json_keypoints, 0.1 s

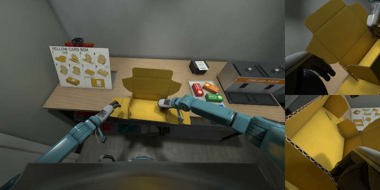R 478 -143 779, 29 -10 -95, 36 93 1, 0, tips 15 37 124, 21 50 125, 4 52 124. L 405 161 848, 43 -22 -87, -77 41 -49, 64, tips 15 -7 124, 21 -87 125, 4 -87 125. Base. Head 0 54. Camera 114 0 1432, 58 0 -81, 0 -100 0
{"right": {"points": [442.6, -130.5, 893.4, 474.2, -152.1, 779.3, 481.4, -133.4, 779.5], "thumb": [15.0, 37.1, 124.4], "index": [20.7, 50.3, 125.3], "middle": [4.3, 51.7, 123.8]}, "left": {"points": [353.6, 188.2, 953.3, 372.9, 178.5, 828.0, 437.9, 144.3, 868.9], "thumb": [15.3, -7.4, 124.3], "index": [21.3, -86.6, 125.4], "middle": [3.8, -86.5, 125.3]}, "base": [0.0, 0.0, 0.000], "head": [0.000, 0.950]}

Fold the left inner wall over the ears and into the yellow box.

{"right": {"points": [443.3, -132.5, 884.6, 474.1, -155.5, 770.4, 481.3, -136.5, 770.4], "thumb": [16.0, 48.7, 120.6], "index": [20.1, 43.5, 122.8], "middle": [4.3, 52.3, 123.8]}, "left": {"points": [350.9, 212.0, 905.8, 378.3, 200.3, 782.1, 442.6, 170.5, 828.0], "thumb": [15.3, -7.2, 124.3], "index": [21.2, -86.8, 125.4], "middle": [3.9, -86.7, 125.3]}}
